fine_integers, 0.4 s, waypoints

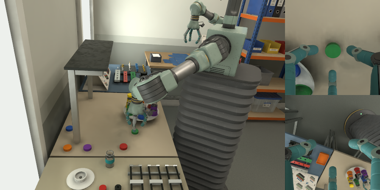R 294 -428 1222, 0 0 -100, -40 92 0, 73, tips 0 -44 146, 39 22 146, -38 22 146. L 356 320 867, 0 -1 -100, -32 95 0, 64, tips 0 40 146, 35 -20 146, -35 -20 146. Base. Camera -57 1203 1539, 36 -82 -44, -90 -43 7
29378,-42783,122195,6355,-30760,-44,7274,0,-4432,14594,3865,2185,14641,-3829,2246,14600,35577,32007,86743,5134,-30954,81,6381,0,3957,14615,3476,-1969,14631,-3478,-2014,14608,0,0,0

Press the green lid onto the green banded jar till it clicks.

29367,-42782,122197,6356,-30763,-56,7310,0,-4501,14595,3975,2261,14642,-3820,2212,14599,35591,32003,85662,5151,-31040,36,5542,0,3557,14615,3076,-1769,14631,-3078,-1814,14608,1,0,1
